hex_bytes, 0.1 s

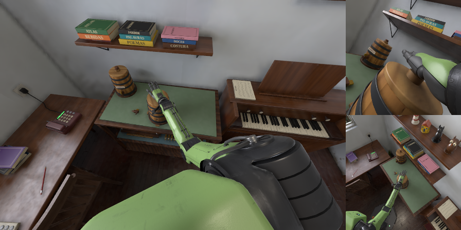R -126 655 578, -23 83 50, -34 -55 76, 30, tips 56 104 74, 27 143 97, 4 153 102, -18 145 97. Base. Camera 1646, 0 84 54, 100 0 0

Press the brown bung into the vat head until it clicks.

7FF7F580B800800800B10800800800800800800800800800800800800800800800
